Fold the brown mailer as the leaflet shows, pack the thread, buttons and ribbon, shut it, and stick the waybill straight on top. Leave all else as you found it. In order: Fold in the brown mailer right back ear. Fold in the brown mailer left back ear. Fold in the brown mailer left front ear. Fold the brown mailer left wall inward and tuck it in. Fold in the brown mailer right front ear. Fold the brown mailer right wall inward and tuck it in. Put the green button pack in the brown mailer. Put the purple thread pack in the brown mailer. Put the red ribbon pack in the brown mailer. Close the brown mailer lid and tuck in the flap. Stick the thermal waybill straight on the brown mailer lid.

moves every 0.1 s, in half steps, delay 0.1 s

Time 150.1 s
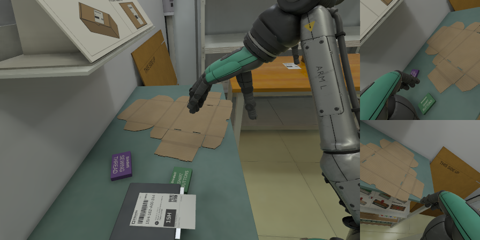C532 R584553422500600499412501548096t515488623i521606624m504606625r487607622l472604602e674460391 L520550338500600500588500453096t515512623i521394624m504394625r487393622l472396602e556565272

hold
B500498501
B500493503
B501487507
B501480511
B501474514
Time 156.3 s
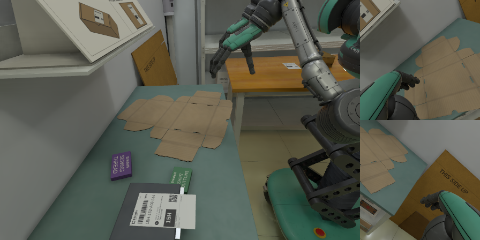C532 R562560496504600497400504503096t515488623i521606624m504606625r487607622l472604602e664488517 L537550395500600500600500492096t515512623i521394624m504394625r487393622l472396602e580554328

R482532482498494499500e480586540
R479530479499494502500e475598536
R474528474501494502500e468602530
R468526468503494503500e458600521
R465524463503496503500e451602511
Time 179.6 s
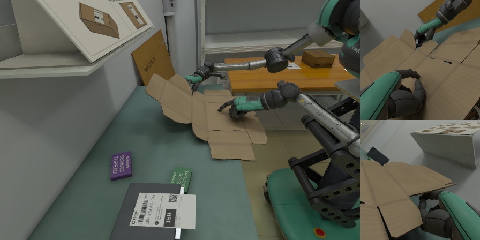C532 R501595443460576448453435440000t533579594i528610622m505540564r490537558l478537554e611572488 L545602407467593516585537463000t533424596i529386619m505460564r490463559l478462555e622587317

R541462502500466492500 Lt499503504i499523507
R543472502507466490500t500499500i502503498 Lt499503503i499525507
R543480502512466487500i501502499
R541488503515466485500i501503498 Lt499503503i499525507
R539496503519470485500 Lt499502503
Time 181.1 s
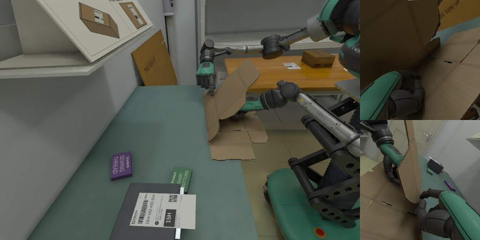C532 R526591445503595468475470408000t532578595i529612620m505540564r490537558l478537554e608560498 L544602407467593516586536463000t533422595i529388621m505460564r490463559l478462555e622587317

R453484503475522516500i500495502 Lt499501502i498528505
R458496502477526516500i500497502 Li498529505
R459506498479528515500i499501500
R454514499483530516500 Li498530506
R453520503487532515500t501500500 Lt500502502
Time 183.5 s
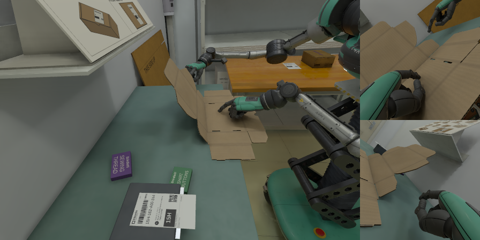C532 R507595474465583456447444436000t533578594i529610622m505540564r490537558l478537554e616566500 L544602407467593516585537463000t533422595i529388621m505460564r490463559l478462555e622588317

R538500478498504501500 L501528496491500489500i497530506
R564498465496504501500e582518534 L501522496494498492500
R584498454491504502500e598514537 L501512496496498493500
R595500446489506501500e606510531 L504500495496500493500t500499500
R597502445489506501500e604506522 L502490494495502494500t500499499i497526504
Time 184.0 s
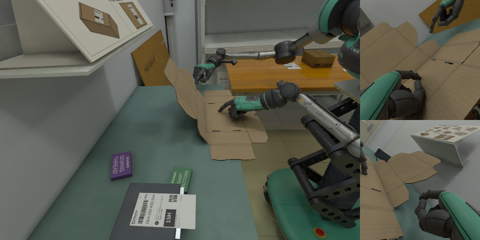C532 R523594465461580454445440441000t533578594i529610622m505540564r490537558l478537554e638570508 L544601407466593517585538464000t533424596i529396623m505460564r490463559l478462555e622588317

R597506445487506502500e600502514 L497482495493506496500i498519502
R597510447487506502500 L493478494492516498500t500499499
R598514449489506503500 L484480491490530499500i499506500
R597518451489506503500 L476482489485544502500i501486498
R596524451487506501500 L473486486484550504500i502478496
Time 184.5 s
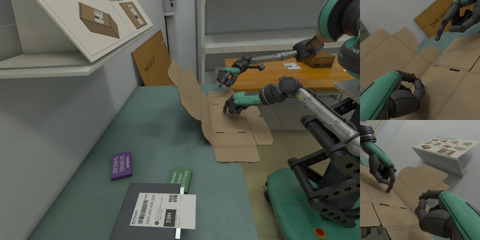C532 R550595451456574449443433452000t533578594i529610622m505540564r490537558l478537554e666570508 L542596405469594516578534447000t533423596i526415626m505460564r490463559l478462555e613581311

R594530450487506501500e597512453 L473488484484552504500i502479496
R591540451489504501500e595516438 L473488484486552504500i501488497
R587548452489504501500e592518420 L471488485486552504500
R578554452489504501500e581516413 L471488485486552504500
R567556455491504502500e567512413 L471486485486552504500
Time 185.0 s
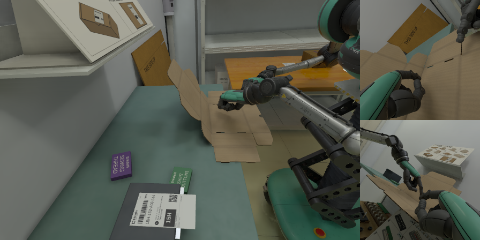C532 R574604437451567444442428463000t533578594i529610622m505540564r490537558l478537554e691574490 L535593402472595515541526413000t533422595i529391622m505460564r490463559l478462555e601566302

R545558465493502502500e541514424 L473490486487550502500
R524556474493500502500e515518440 L476496489489544503500
R505546483495500503500e497520460 L483514493493530502500
R494532492497500503500 L493534496496516501500
R494516498 L497536497498508501500
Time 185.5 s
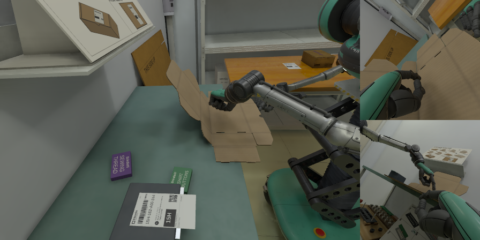C532 R582617429448562441444424469000t533578594i529610621m505540564r490537558l478537554e696579474 L529593399475596515505517402000t533422595i529391622m505460564r490463559l478462555e594561305

L500528500
R502500501 L500516500
hold
L500506500
Li501501500
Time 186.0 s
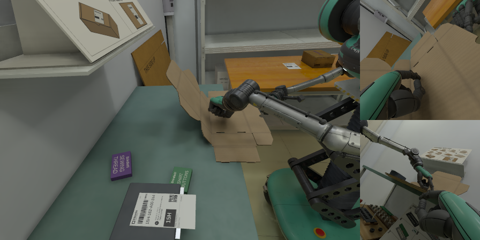C532 R582618429448562441444423469000t533578594i529610621m505540564r490537558l478537554e695579474 L529598399475596516503517401000t533422595i528389621m505460564r490463559l478462555e595562306

hold
hold
R500498500
R502498501 Li501502501
R502498501
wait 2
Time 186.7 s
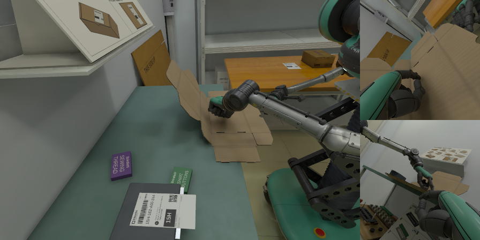C532 R582618429448562441444423469000t533578594i529610621m505540564r490537558l478537554e696579474 L529598399475596516503517402000t533422595i529390621m505460564r490463559l478462555e595562306

hold
L502508501
L502514501i501502501
L500520500
L500522500
L502524501i501504501
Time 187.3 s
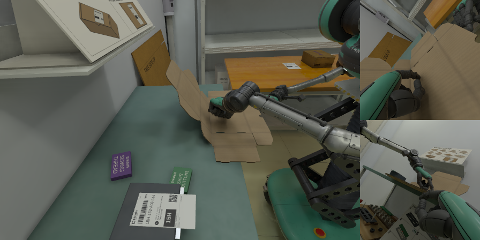C532 R582618429448562441444423469000t533578594i529610621m505540564r490537558l478537554e696579474 L529598399475595517503519402000t533422595i528387620m505460564r490463559l478462555e596563306

L502526501
L501526502i502507502
L501524502i502507503
Li502510504
Li502511504
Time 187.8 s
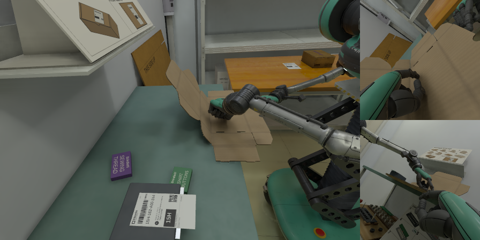C532 R582618429448562441444423469000t533578594i529610621m505540564r490537558l478537554e696579474 L529599399475595519503521402000t533422595i528385619m505460564r490463559l478462555e596563305

Li503512505
L502524501i503512505
L502528501i503511504
L502532501i503513505
Li503514505
L501532502
L501534502i503515505
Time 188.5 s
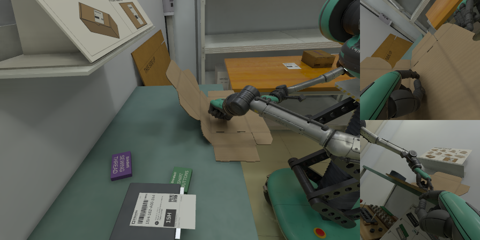C532 R582618429448562441444423469000t533578594i529610621m505540564r490537558l478537554e696579474 L529599399475594521503522402000t533422595i528385619m505460564r490463559l478462555e597564305

Li503516505
Li503517506
Li503518506
Li503519506
hold
L502532501i503519506
L502530501486500498500i503520506
L502524501488500497500i503520506
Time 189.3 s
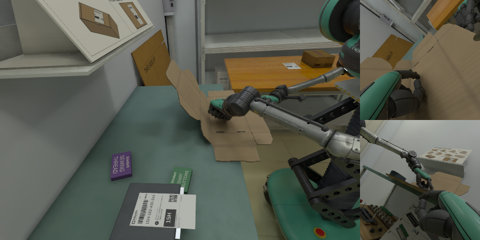C532 R582618429448562441444423469000t533578594i529610621m505540564r490537558l478537554e696579474 L529599399475594522503523403000t533422595i528387620m505460564r490463559l478462555e597564305

L501518498492500498500i503520505
L501510498494500498500i503520505
L503500497494500498500i502519504
L504490495
L506482493492502500500
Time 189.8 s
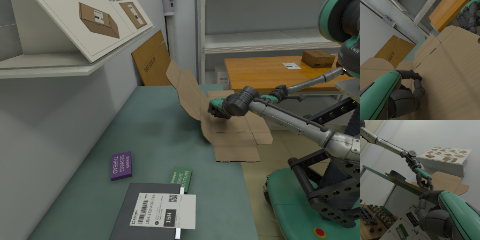C532 R582618429448562441444423469000t533578594i529610621m505540564r490537558l478537554e696579474 L529598400476594524504525403000t533422595i532397623m505460564r490463559l478462555e597564305

L508478494492502500500i500510502
L512478493490502499500i498496500
L515492492490504499500i497488498
L510510493i497488498
L505522497498502499500i499489497
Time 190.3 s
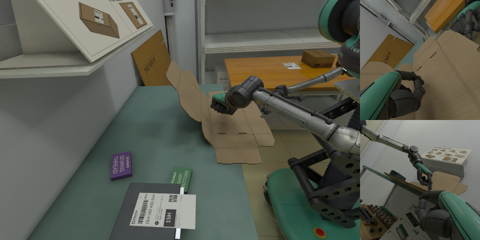C532 R582618429448562441444423469000t533578594i529610621m505540564r490537558l478537554e696579474 L532594397477596517502518402000t533422595i529399624m505460564r490463559l478462555e597561303

L502526499
L502520501
Li500498499
hold
hold
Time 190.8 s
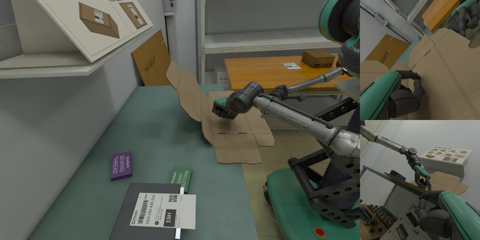C532 R582618429448562441444423469000t533578594i529610621m505540564r490537558l478537554e696579474 L533598397477596518501519402000t533422595i528389621m505460564r490463559l478462555e597563303

hold
L500508500i501501500
L500514500
L500518500i501502501
L499522502
L501524502i502504502
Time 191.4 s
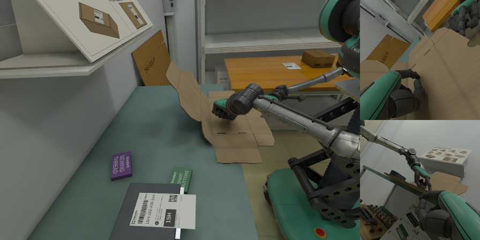C532 R582618429448562441444423469000t533578594i529610621m505540564r490537558l478537554e696579474 L532599397477595519501520402000t533422595i528386619m505460564r490463559l478462555e598563303

L502524501
L502526501i502507503
hold
Li502509503
Li503510504
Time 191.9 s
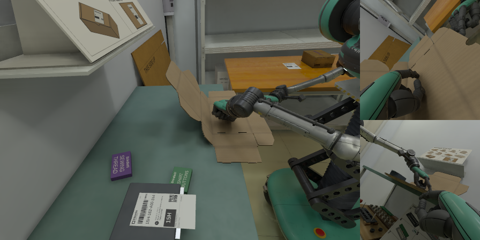C532 R582618429448562441444423469000t533578594i529610621m505540564r490537558l478537554e696579474 L532600397477595521501522403000t533422595i528384618m505460564r490463559l478462555e599564303

Li503513505
L501524502i503514505
L502528501i503514505
L502530501i502515505
L502532501i502516506
L502534501
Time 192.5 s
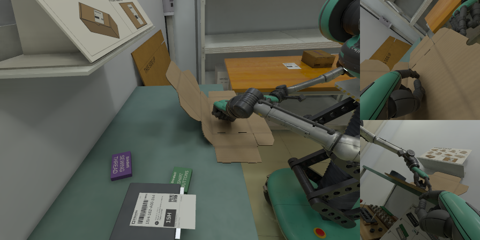C532 R582618429448562441444423469000t533578594i529610621m505540564r490537558l478537554e696579474 L532600397477595523501524403000t533422595i528385619m505460564r490463559l478462555e599564303

Li502517506
Li503517506
Li503518506
hold
Li503519506
Li503520506
L502534501i503521507
Re504506478
Re505510462 Li502522507
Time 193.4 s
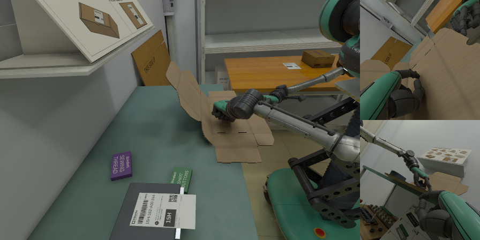C532 R582618429448562441444423469000t533578594i529610621m505540564r490537558l478537554e696579472 L532600397477594524501525403000t533422595i529385619m505460564r490463559l478462555e599565303

R495502496 Li502523507
R489502488499502502500e497508474 Li502524507
R483496480497504503500e493510479 Li502525507
R478486475497506503500e495508490 Li501525507
R478474477499506502500e495502503
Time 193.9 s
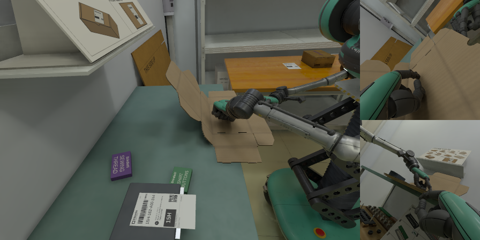C532 R580617425446560442445422471000t533578594i529610621m505540564r490537558l478537554e695582466 L532600398477594524501525403000t533422595i529386620m505460564r490463559l478462555e599565303

R481456488501504498500e499498510 Li501526507
R478442498502502494500e495494532
R468440501503502490500e479494567 Li501526506
R460446503506502487500e457490598
R458460502507504483500i499505498e444490598 Li502527506
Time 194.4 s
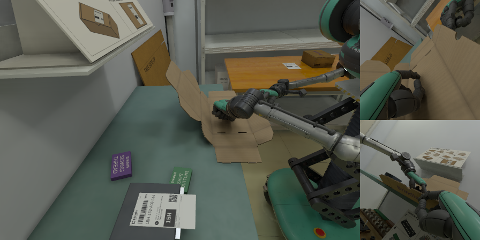C532 R574604423447564444441425470000t533578594i529605623m505540564r490537558l478537554e691580480 L532600398477594524501525403000t533422595i529388621m505460564r490463559l478462555e599565303

R456468502507506481500i498506498e445500559 Li501527506
R451476503509508478500i498508497e457528492 Li501528506
R448488506512510472500
R454498508512512474500i498509497 Li501528505
R467504507507510481500i498510496 Li501529505
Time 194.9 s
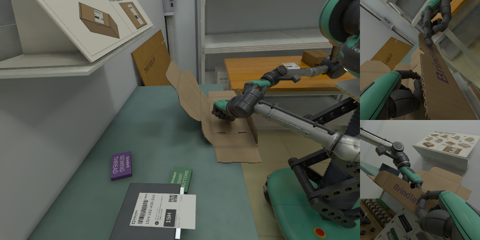C532 R564599424458578453426441467000t533578594i529605623m505540564r490537558l478537554e679587478 L532600398477594524501525403000t533422595i529388621m505460564r490463559l478462555e599565303

R486500506506506487500i498510496
R500490506504504493500 Li501530506
R502472513506506493500i498505498
R496458520512506489500i498505498 Li501530506
R486452535517504486500i499503499 Li501531506
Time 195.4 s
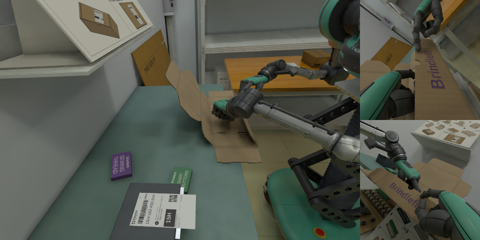C532 R563594426463583460420449468000t533578594i529616618m505540564r490537558l478537554e676589475 L532600398477594524501525403000t533422595i529388620m505460564r490463559l478462555e599565303

R479452552518502487500i500496502
R479462552516500488500i501492504 Li501532506
R484472541511500491500i501493503
R489486524506500493500e472500511 Li500532506
R493496508 Li500532506
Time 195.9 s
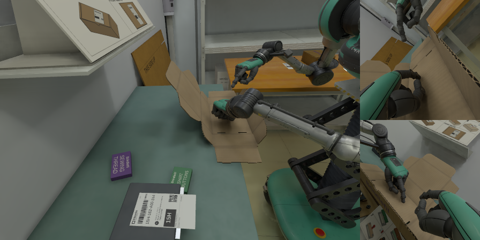C532 R559584438471591472415461463000t533578594i529611621m505540564r490537558l478537554e663590482 L532599398477594524501525403000t533422595i529389621m505460564r490463559l478462555e599565303

hold
hold
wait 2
R494504500
hold
hold
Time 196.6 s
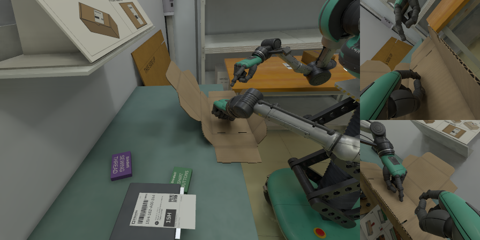C532 R559584438471592472415462463000t533578594i529610621m505540564r490537558l478537554e662590481 L532599398477594524501525403000t533422595i529389621m505460564r490463559l478462555e599565303

R479504517506500495500
R458506536509500490500
R436510556515500484500 Li500532506
R419514572521500479500
R413516579523498478500
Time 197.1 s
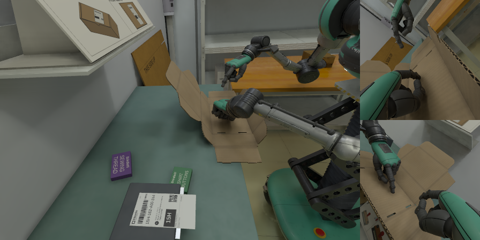C532 R547586450482597482412476459000t533578594i529610621m505540564r490537558l478537554e646587489 L532599398477594524502525403000t533422595i529389621m505460564r490463559l478462555e599565303

R412516574523498478500
R418518561520500481500e409464511
R427520543517500484500e424470497 Li499532506
R453522503512500489500
R482520468506500495500
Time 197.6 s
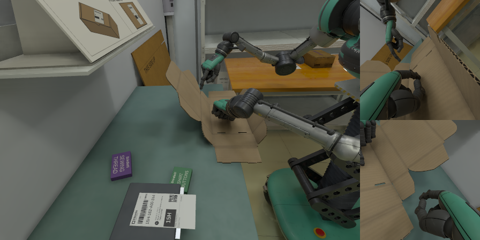C532 R529591463500600499411499455000t533578594i529610621m505540564r490537558l478537554e623578492 L532599398477594524501525403000t533422595i529389621m505460564r490463559l478462555e599565303

R516516453
R541508453
R553500455 Li499533505
R553492453
R540488443i502499501
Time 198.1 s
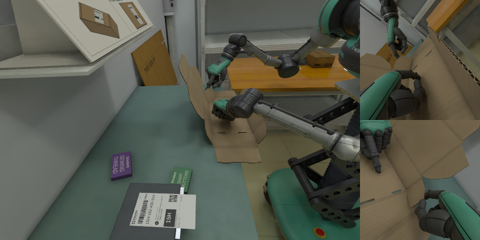C532 R539591451499600499410499456000t533578594i528611621m505540564r490537558l478537554e629582490 L532599398477594525501525403000t533422595i529390621m505460564r490463559l478462555e599565303

R521492433
R499500433i502499500 Li500532505
R484506441
R482508461
R488506484
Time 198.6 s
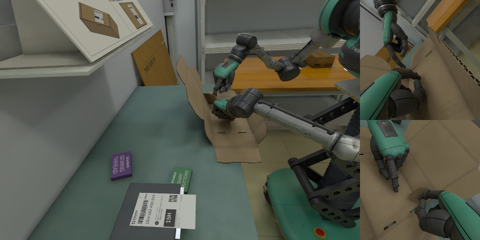C532 R540590436500600500410500455000t533578594i529608622m505540564r490537558l478537554e625583484 L532599398477594525501526403000t533422595i529390621m505460564r490463559l478462555e599565303

R500494508
R509480528i500502500
R508464550
R504452564
R496456557i499500500
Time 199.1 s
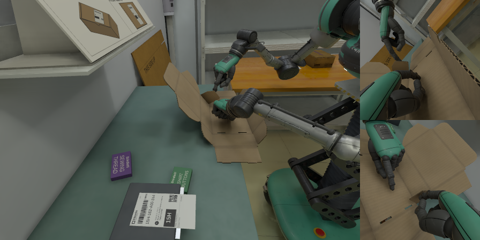C532 R542584443499600499410499455000t533578594i530611622m505540564r490537558l478537554e626582487 L532599399477594525501526403000t533422595i529390621m505460564r490463559l478462555e599565303

R490468541
R490484520
hold
Li500532505
hold
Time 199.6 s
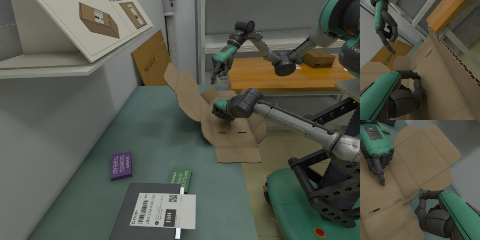C532 R541578450500600499411499455000t533578594i529610622m505540564r490537558l478537554e624579491 L532599399477594525501525403000t533422595i529390621m505460564r490463559l478462555e599565303

hold
Rt499493508i499499500m500499504r500500501
Rt497472524i496498501m500500523r500496511l501498504
Rt491443531i494497502m499526552r499510546l502498527
Rt487429521i494496502m499559554r497547561l498521550
Rt486439506m499557534r498565548l491558545
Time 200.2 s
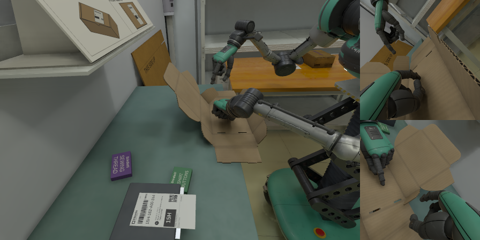C532 R542578450500600499411499455044t525526626i523607623m505563617r489546606l479536585e624579491 L532599399477594525501525403000t533422595i529390621m505460564r490463559l478462555e599565303

Rt490463497m500536509r499558516l492566519
Rt495482496m500518500l498541499
Rt498493498r500513497l501516494
Rl501506497 Li501532505
Rl500504498
